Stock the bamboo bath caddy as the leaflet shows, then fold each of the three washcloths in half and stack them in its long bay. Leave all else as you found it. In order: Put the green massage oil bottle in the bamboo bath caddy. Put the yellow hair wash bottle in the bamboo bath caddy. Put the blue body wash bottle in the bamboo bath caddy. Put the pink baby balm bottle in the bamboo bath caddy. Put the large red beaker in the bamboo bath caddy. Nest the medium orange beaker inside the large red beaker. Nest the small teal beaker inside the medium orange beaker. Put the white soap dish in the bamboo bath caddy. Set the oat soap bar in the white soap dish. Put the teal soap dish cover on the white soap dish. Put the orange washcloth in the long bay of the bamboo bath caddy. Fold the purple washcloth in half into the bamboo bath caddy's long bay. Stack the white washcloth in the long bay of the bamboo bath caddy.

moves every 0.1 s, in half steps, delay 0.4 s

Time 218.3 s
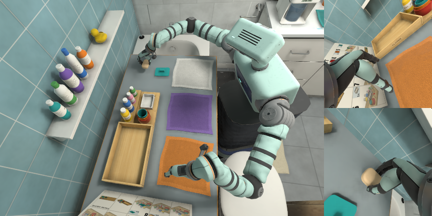C559 R452704452500600500402500521042t513511605i518565605m503565605e529675498 L501684277500600499600500503079t512507604i517418606m503415605e571695265

R519492438500496500500
R519492438498496500500
R519494438498496500500
R519492438
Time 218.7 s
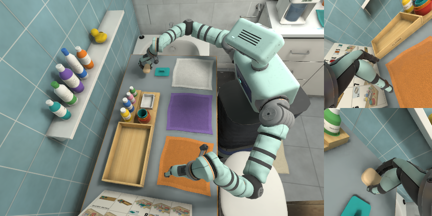C559 R455703441500600500402500519041t513511605i518565605m503565605e524675493 L500684277500600500600500503079t512507604i517418606m503415605e571695265

R515494438500496500500
R509494438
R503496438
R499498438
